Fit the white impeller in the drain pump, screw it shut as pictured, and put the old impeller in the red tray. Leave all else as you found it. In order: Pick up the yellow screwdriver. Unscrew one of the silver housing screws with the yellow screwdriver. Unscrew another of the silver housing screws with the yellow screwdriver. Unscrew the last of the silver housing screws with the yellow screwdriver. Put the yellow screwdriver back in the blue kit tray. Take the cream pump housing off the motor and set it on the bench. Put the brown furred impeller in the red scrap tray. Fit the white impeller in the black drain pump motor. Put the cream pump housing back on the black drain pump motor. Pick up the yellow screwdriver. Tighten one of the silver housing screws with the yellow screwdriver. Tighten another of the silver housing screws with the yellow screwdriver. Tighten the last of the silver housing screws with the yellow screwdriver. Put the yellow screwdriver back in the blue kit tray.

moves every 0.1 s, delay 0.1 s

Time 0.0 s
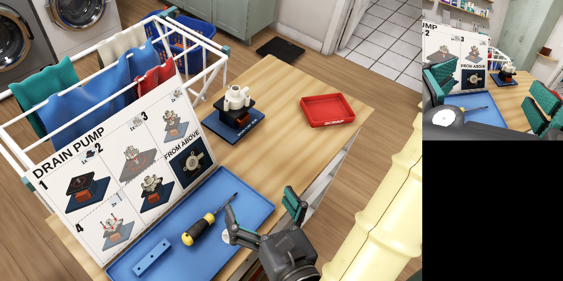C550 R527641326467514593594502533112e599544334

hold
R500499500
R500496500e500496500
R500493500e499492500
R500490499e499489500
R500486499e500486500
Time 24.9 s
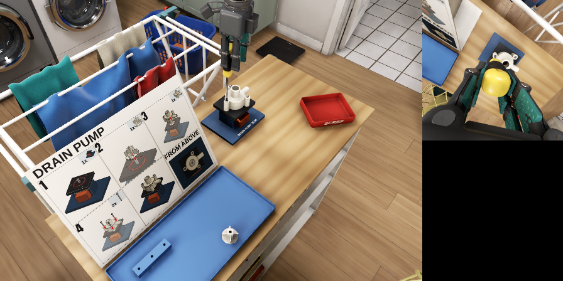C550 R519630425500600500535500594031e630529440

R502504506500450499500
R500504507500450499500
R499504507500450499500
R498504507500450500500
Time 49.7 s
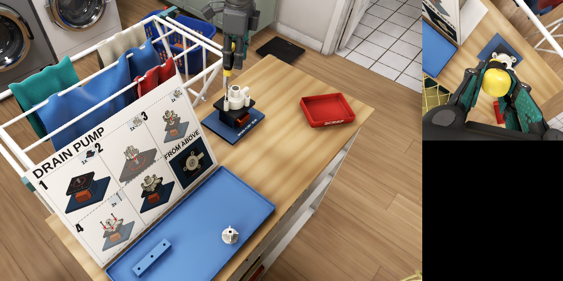C550 R519629426499600500520500598031e630525439

R502504507500450499500
R500504507500449499500
R498504507501450498500
R497504506501450498500
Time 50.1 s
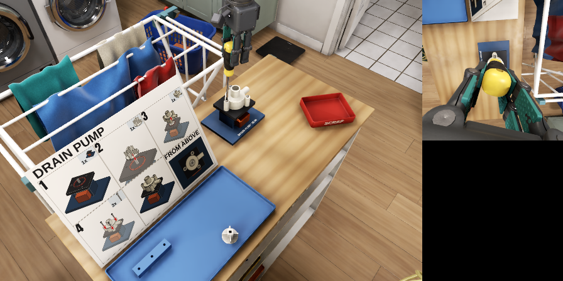C550 R520629429499600499446500584031e633530441

R496504506501450499500
R496504505501450499500
R495504504501450499500
R494504503501449499500
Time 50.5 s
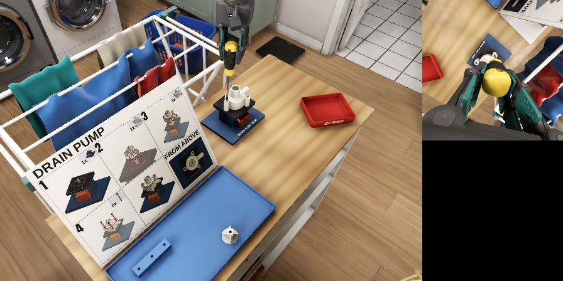C550 R518629431500600499403500525031e632534442

R493504501501449500500
R493505500501450500500
R493505498501450500500
R493504497501448500500e497513502
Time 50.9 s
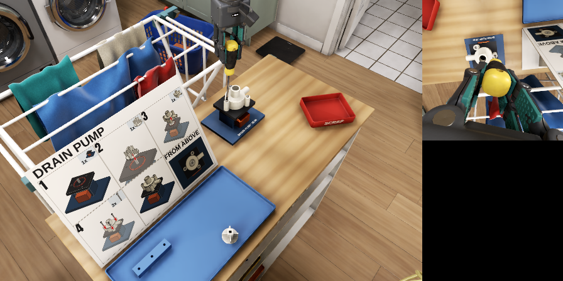C550 R514629432500600499413500451031e630538443

R494503496501447500500e497512502
R495501495500447500500
R497499495500458501500
R499495498500479501500
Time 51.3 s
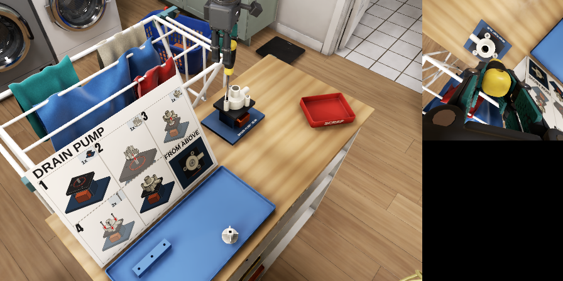C550 R512629430501600500473500404031e628542443

R500493501500504500500
R502495503501530500500
R504498504501546500500
R506499504500550500500
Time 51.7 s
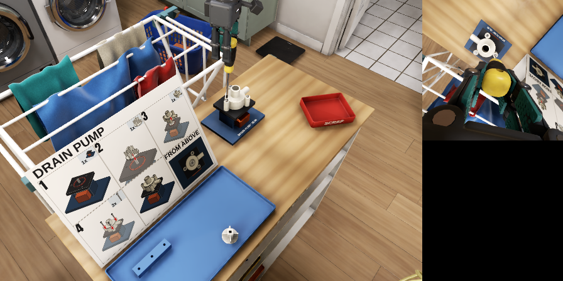C550 R512627430500600500454500411031e629541443

R506500503499550500500
R507500502500549500500
R507500501500550500500
R507499499500550500500
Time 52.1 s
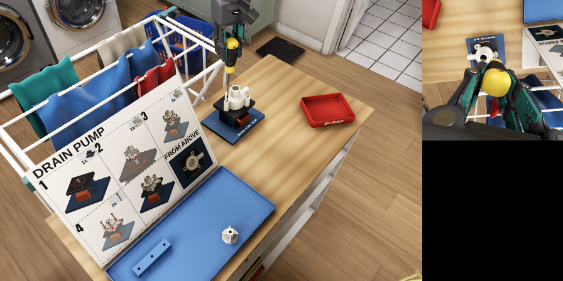C550 R515627432500600500405500468031e631537443

R507499497500550500500
R506499496500549500500
R505500495500549500500
R505499494500549500500
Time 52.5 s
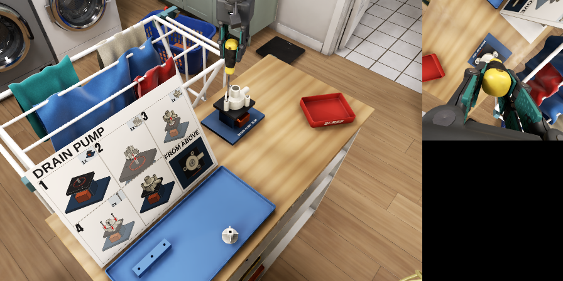C550 R518627431500600500409500542031e632533442

R504499494500550500500e502492498
R503499493500550500500e500493498
R501499492500549500500
R499499492500550501500
